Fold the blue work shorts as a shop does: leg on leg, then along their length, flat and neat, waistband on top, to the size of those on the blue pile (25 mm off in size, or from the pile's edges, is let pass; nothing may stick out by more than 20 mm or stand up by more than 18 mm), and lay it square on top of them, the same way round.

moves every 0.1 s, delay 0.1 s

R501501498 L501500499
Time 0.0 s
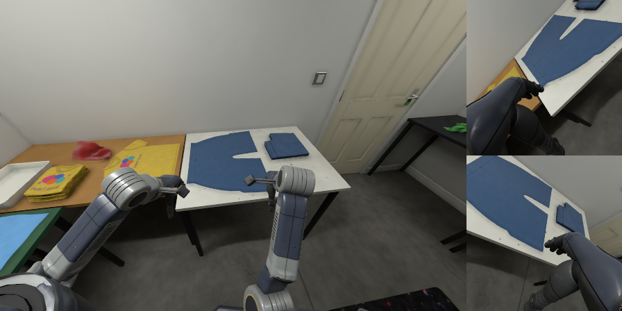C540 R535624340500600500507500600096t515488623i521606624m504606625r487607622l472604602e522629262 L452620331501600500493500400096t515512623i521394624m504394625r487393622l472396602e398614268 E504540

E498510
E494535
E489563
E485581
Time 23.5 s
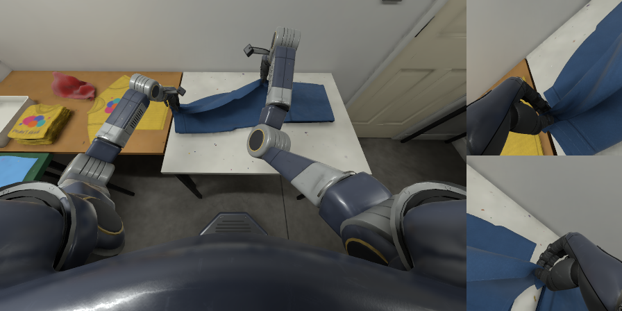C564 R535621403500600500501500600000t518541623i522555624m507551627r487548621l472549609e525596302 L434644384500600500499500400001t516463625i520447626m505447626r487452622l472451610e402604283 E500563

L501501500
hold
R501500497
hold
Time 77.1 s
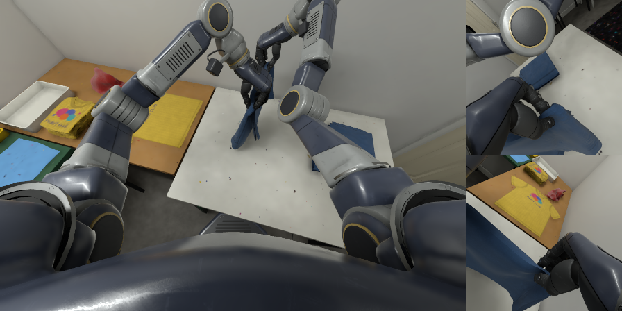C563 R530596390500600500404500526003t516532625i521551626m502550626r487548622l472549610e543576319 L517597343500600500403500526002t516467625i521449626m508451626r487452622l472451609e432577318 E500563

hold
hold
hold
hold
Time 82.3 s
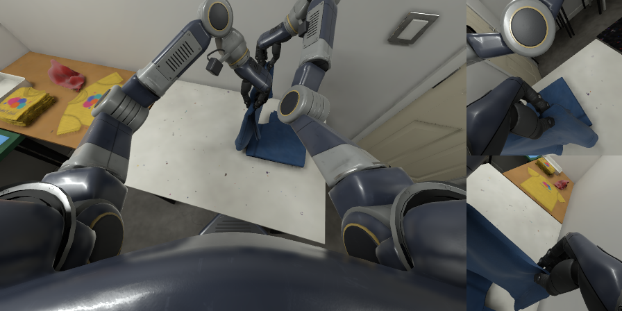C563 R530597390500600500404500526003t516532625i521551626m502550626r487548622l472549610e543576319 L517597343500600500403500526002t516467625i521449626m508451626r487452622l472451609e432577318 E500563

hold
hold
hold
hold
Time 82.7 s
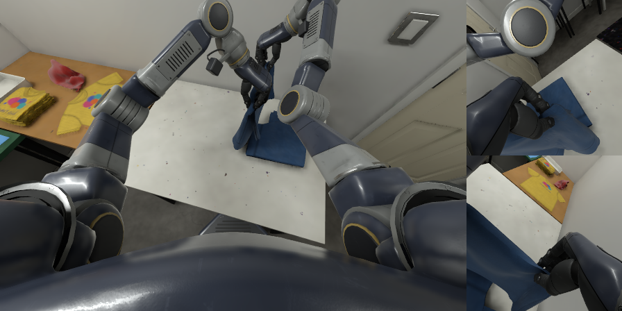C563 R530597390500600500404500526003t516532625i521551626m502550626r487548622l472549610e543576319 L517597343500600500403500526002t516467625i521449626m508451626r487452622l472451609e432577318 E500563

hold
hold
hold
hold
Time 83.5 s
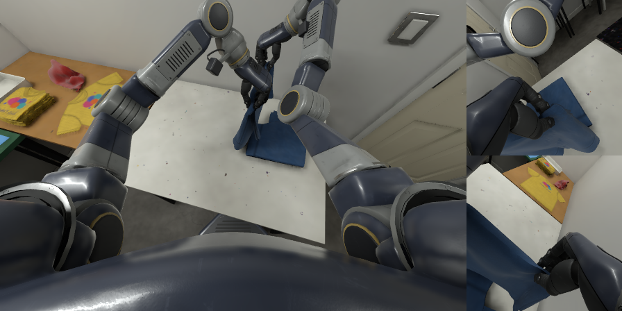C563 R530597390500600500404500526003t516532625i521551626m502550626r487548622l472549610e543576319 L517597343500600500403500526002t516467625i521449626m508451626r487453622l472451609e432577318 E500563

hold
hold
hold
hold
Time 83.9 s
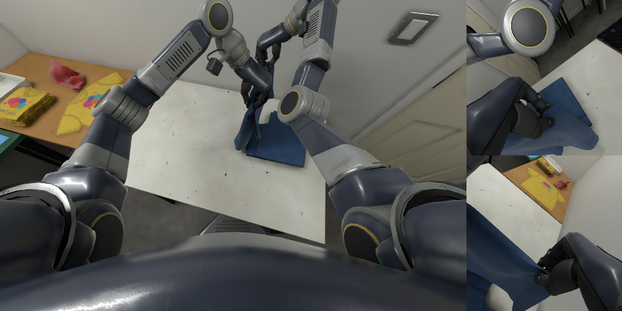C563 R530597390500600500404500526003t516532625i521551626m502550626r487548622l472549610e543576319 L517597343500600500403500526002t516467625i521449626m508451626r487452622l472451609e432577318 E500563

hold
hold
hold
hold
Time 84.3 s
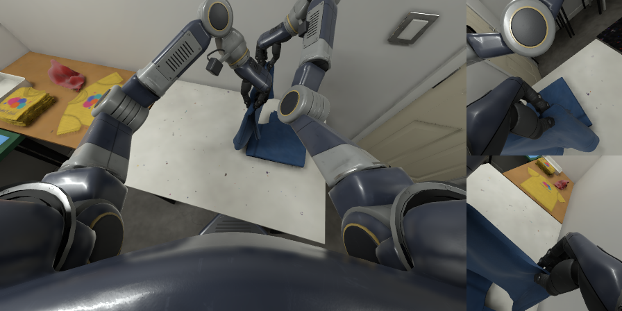C563 R530597390500600500404500526003t516532625i521551626m502550626r487548622l472549610e543576319 L517597343500600500403500526002t516467625i521449626m508451626r487453622l472451609e432577318 E500563

hold
hold
hold
hold
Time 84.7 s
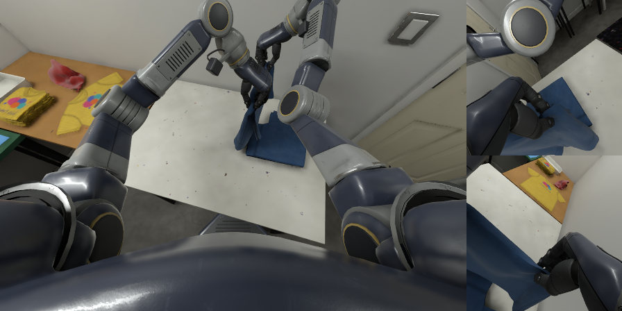C563 R530597390500600500404500526003t516532625i521551626m502550626r487548622l472549610e543576319 L517597343500600500403500526002t516467625i521449626m508451626r487452622l472451609e432577318 E500563

hold
hold
hold
hold
hold
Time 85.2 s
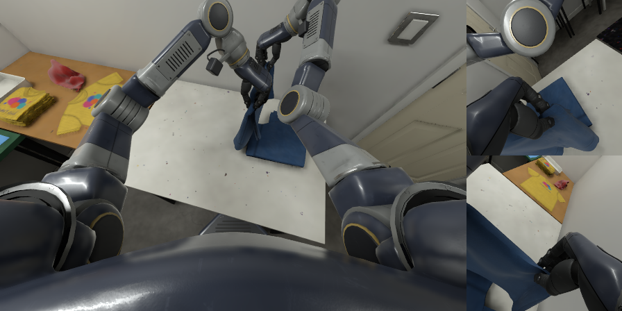C563 R530597390500600500404500526003t516532625i521551626m502550626r487548622l472549610e543576319 L517597343500600500403500526002t516467625i521449626m508451626r487452622l472451609e432577318 E500563

hold
R497499499500500501500 L497499499500500501500
R494498500501500502500 L494499500501500502500
R492498500501500502500 L492498501501500502500
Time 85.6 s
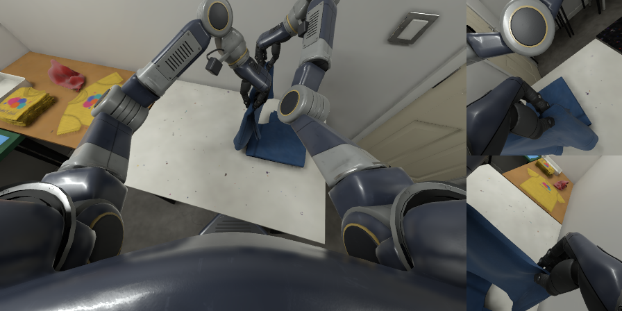C563 R529597391499600500404499526003t516532625i521551626m502550626r487548622l472549610e543576319 L516597343499600500403499526002t516467625i521449626m508451626r487452622l472451609e432577318 E500563

R491498500501500502500 L491498501501500503500
R490498501501500503500 L490498501501500503500
R489498501501500504500 L489498501501500503500
R487498501501500504500 L487498502501500504500
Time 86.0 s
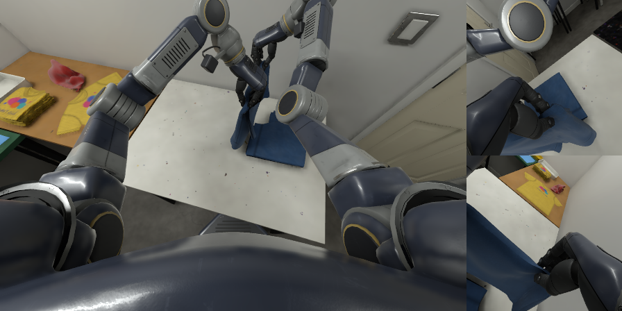C563 R525596392495600502404495526003t516532625i521551626m502550626r487548622l472549610e542576319 L512596344495600502404495526002t516467625i521449626m508451626r487452622l472451609e430575318 E500563

R486497501501500504500 L486498502501500505500
R486497502501500504500 L486497502501500505500
R486498502502500505500 L485497502501500504500
R485498502502501505500 L485498503502500504500
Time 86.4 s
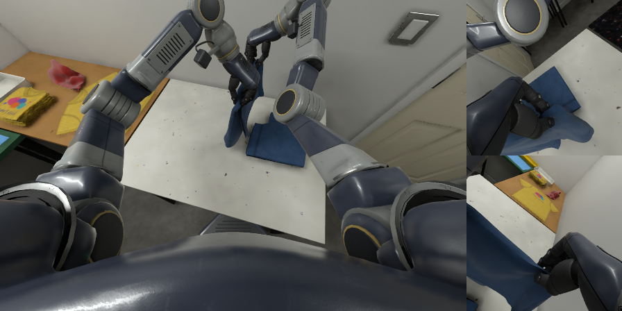C563 R519595393489599503404488526003t516532624i521551626m502550626r487548622l472549610e540575318 L506596346488599503404488526002t516467625i521449626m508451626r487453622l472451609e428573318 E500563

R485497502501501505500 L484498503502500505500
R484497502501500505500m503489494 L485497502501500505500e495491500
R485497503502500505500 L485497503501500505500e495490500
R485498502502500505500 L485498503502500505500
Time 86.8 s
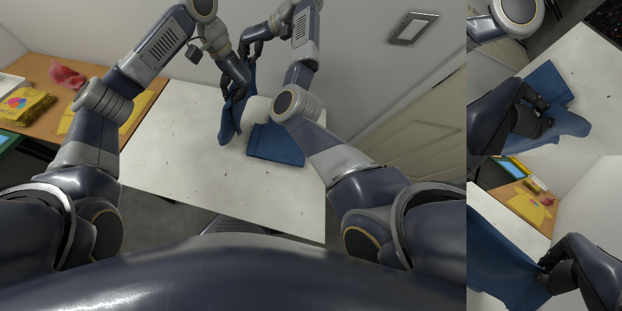C563 R512595395481598505406480526003t516533624i521551626m504550626r487548622l472549610e538575318 L499595348481598505405481526002t516467625i521450626m508451626r487453622l472451609e426571318 E500563

R485498502502500505500 L485498502502500505500
R486498502501500504500 L486497502501500505500
R487497501501500504500 L486497502501500505500
R488497501501500504500 L487498502501500504500
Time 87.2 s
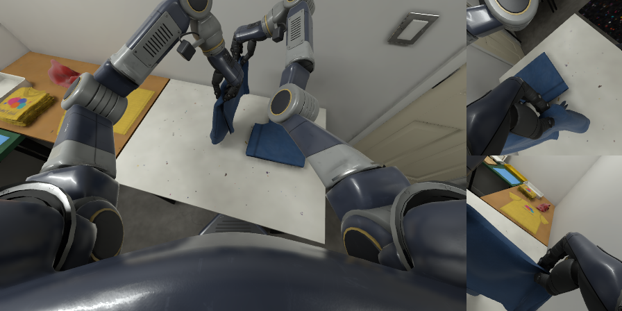C563 R505594397475596507407474526003t516533624i521551626m505550626r487548622l472549610e536575318 L492594349474596507407473525002t516467625i521450626m508451626r487453622l472451609e423568317 E500563

R489499501501500504500 L489498502501500504500
R490498501501500504500 L490498501501500504500
R491498500501500503500 L491498501501500503500
R493498500501500502500 L493499501501500502500
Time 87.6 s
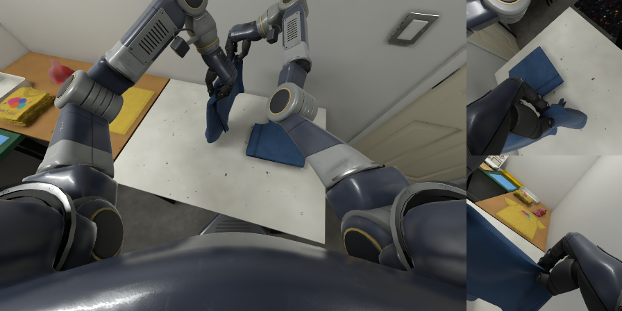C563 R500594399469595508409468525003t516533624i521551626m505551626r487548622l472549610e535574318 L487594351469595508409468525002t516467625i521450626m508451626r487453622l472451609e422567317 E500563

R495498500501500502500 L494499500501500502500
R498498499
hold
hold
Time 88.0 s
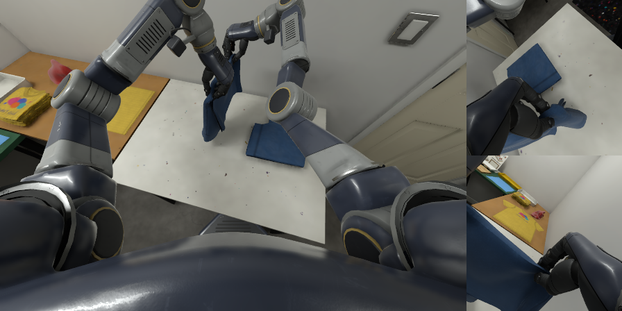C563 R498594399467594509409466525003t516533624i521551626m505551626r487548622l472549610e535574318 L484594351467594509409466525002t516467625i521450626m508451626r487453622l472451609e421566317 E500563

R500499498
hold
hold
hold
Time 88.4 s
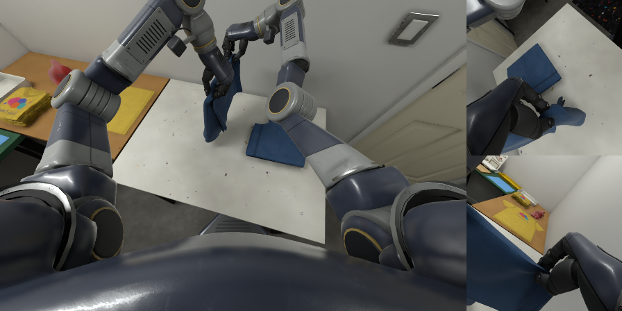C563 R497594399467594509409466525003t516533624i521551626m505551626r487548622l472549610e535574318 L484594351467594509409466525002t516467625i521450626m508451626r487453622l472451609e421566317 E500563

R501499497
R502498496 L501499498
hold
R501499498
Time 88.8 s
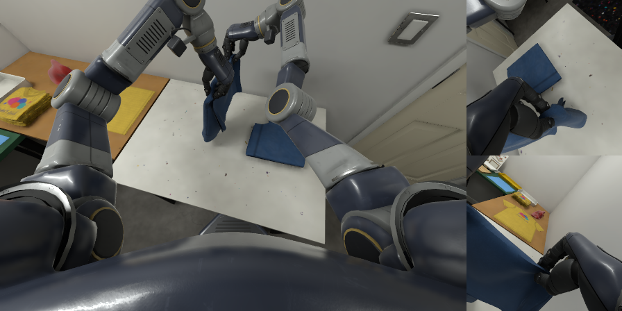C563 R498593399467594509409466525003t516533624i521551626m505551626r487548622l472549610e535574317 L485594351467594509409466525002t516467625i521450626m508451626r487453622l472451609e421566317 E500563

hold
hold
hold
R500503498e501502501 L500503498e501501501
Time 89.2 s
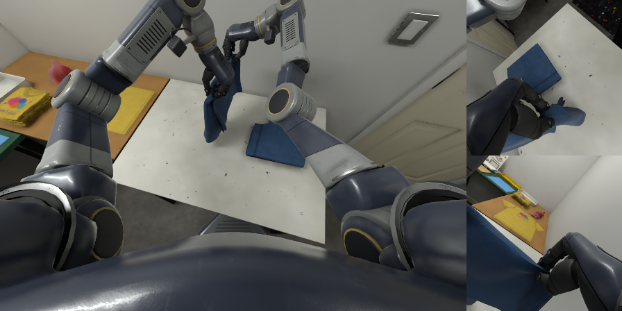C563 R498594399467594509409466525003t516533624i521551626m505551626r487548622l472549610e535574317 L485594351467594509409466525002t516467625i521450626m508451626r487453622l472451609e421566317 E500563

R500511498e501510501 L500511498e501509501
R500519498e502518501 L500518499e502519501
R501521498e502520501 L501522499e502523501
R501521498e502520501 L501521499e502522501
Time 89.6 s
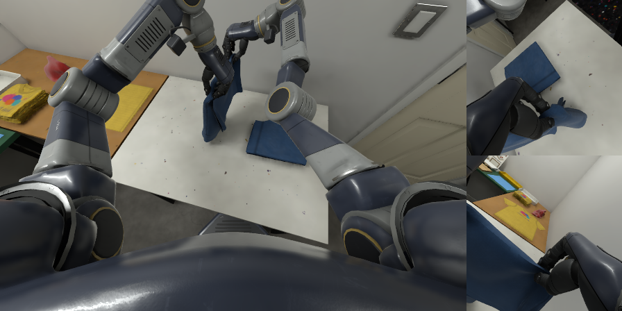C563 R498593399467594509409466525003t516533624i521551626m505551626r487548622l472549610e534572318 L484593351467594509409466525002t516467625i521450626m508451626r487453622l472451609e421564317 E500563

R500515498e502515501 L501516498e502516500
R500507497 L500507498e502508501
L500501498
hold
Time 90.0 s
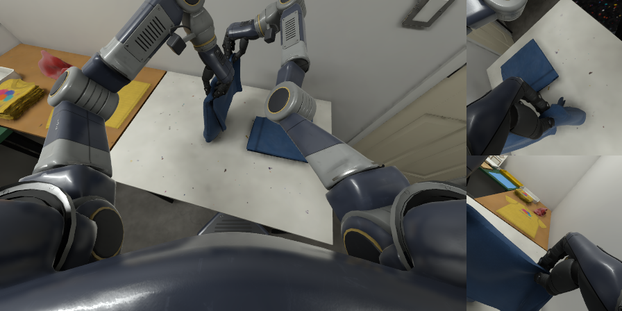C563 R498593399467594509409466525003t516533624i521551626m505551626r487548622l472549610e534574317 L484593351467594509409466525002t516467625i521450626m508451626r487453622l472451609e421565316 E500563

hold
hold
hold
hold
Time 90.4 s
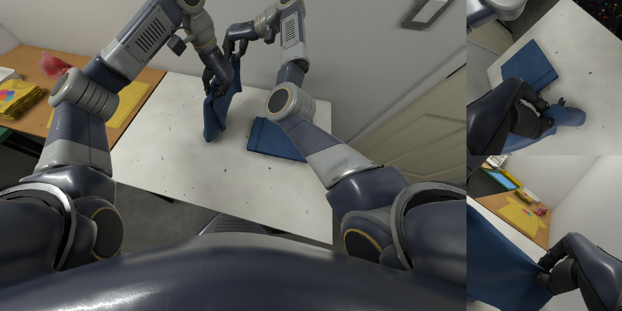C563 R498593399467594509409466525003t516533624i521551626m505551626r487548622l472549610e534574317 L485593351467594509409466525002t516467625i521450626m508451626r487453622l472451609e421565317 E500563

hold
hold
hold
hold
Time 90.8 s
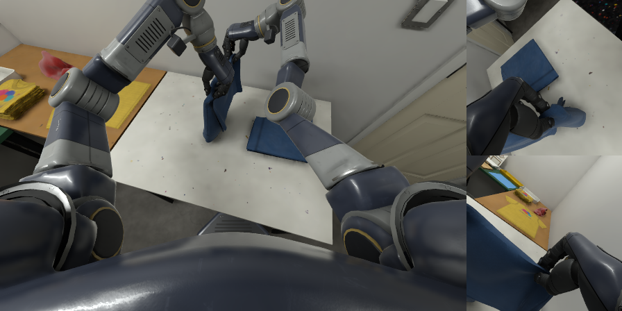C563 R498593399467594509409466525003t516533624i521551626m505551626r487548622l472549610e534574318 L485593351467594509409466525002t516467625i521450626m508451626r487453622l472451609e421565317 E500563

hold
hold
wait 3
R504500498 L503500498
R507501497 L507502497
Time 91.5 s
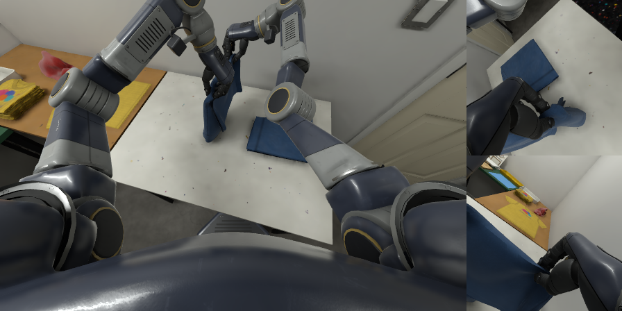C563 R498593399467594509409466525003t516533624i521551626m505551626r487548622l472549610e534574318 L485593351467594509409466525002t516467625i521450626m508451626r487453622l472451609e421565317 E500563

R509503496 L509503496
R511504495 L510503496
R512504495 L512504496
R513505495 L513506495
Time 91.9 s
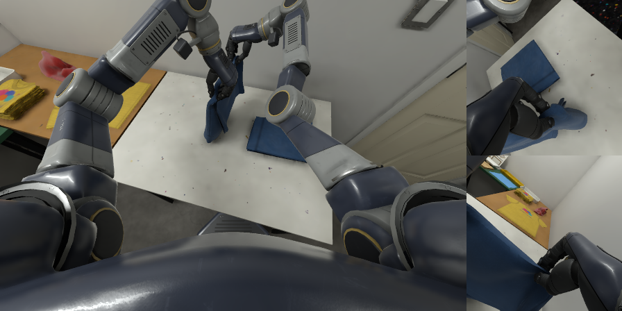C563 R501595398467594509409466525003t516533624i521551626m505551626r487548622l472549610e535576317 L488595350467594509409466525002t516467625i521450626m508451626r487453622l472451609e422566317 E500563

R514507495 L513507495500501500500
R514507495500501500500 L514507495
R515508494 L515508495
R515511494 L514510495
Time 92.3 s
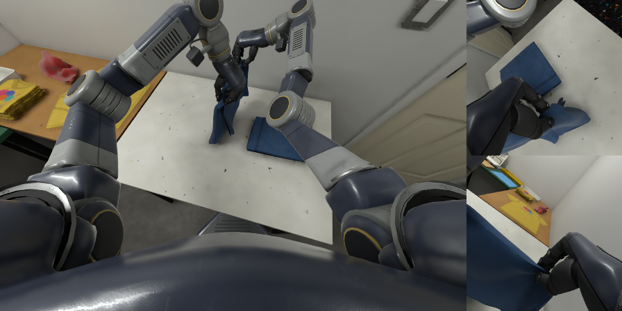C563 R507598397467594509410466526003t516533624i521551626m505551626r487548622l472549610e536580316 L494598349467594509410466526002t516467625i521450626m508451626r487453622l472451609e426568318 E500563

R514512495 L514513495
R514513494 L514514495
R514514494 L515514494e509502502
R514514495 L515513494e510503502
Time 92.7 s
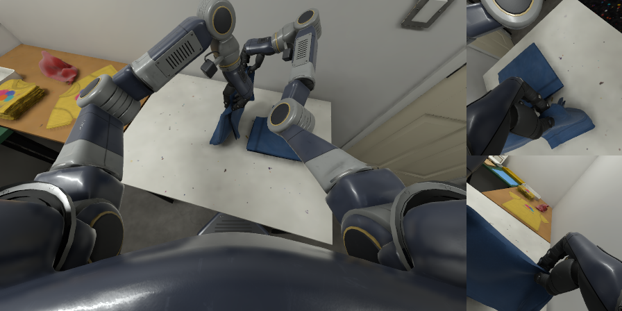C563 R513604395467594509410466526003t516533624i521551626m505551626r487548622l472549610e538585315 L500604347467594509410466526002t516467625i521450626m508451626r487453622l472451609e430571319 E500563

R515512495 L514512495e509505501
R515510494 L514511495
R514507495 L513508495
R513505495 L513505495
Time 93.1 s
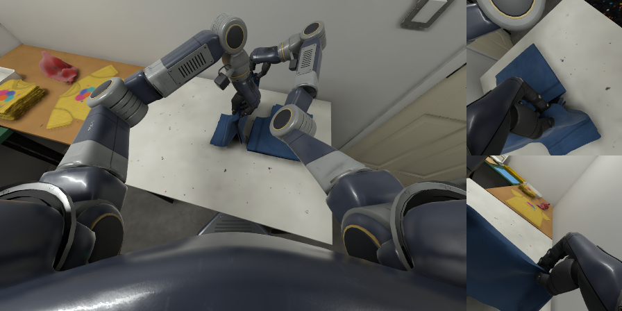C563 R520610393467594509410466526003t516533624i521551626m505551626r487548622l472549610e540589314 L506610345467594509410466526002t516467625i521450626m508451626r487453622l472451609e433572319 E500563

R513503495500500499500 L513503495
R512503495 L513503495500500499500
R511502495 L511502496
R510501495 L510501496
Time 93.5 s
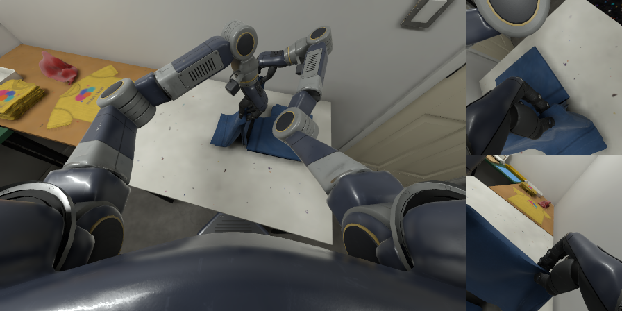C563 R525612392468594509409466526003t516533624i521551626m505551626r487548622l472549610e542590314 L512612344468594509409466526002t516467625i521450626m508451626r487453622l472451609e438574320 E500563

R508500496499500499500 L508500496500500499500
R507499497 L506500497
L503500498
L501499498
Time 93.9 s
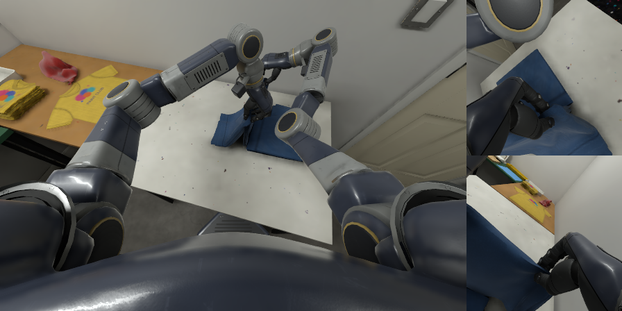C563 R529613390469595509409467526003t516533624i521551626m505551626r487548622l472549610e544591314 L516613343469595509409467526002t516467625i521450626m508451626r487453622l472451609e440574320 E500563

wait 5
R499499499 L499499499
hold
hold
hold
R502499498 L502500498
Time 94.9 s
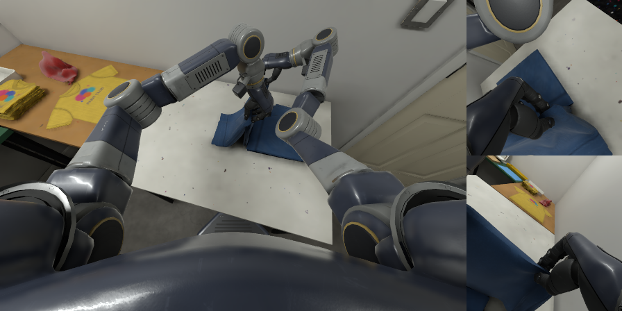C563 R530613390469595508409468526003t516533624i521551626m505551626r487548622l472549610e544591314 L516613343469595509409467526002t516467625i521450626m508451626r487453622l472451609e441574320 E500563

R505499497 L505500497
R508499497500500499500 L508499497
R510499497 L509499497499499499500
R511499496500499499500 L510499497
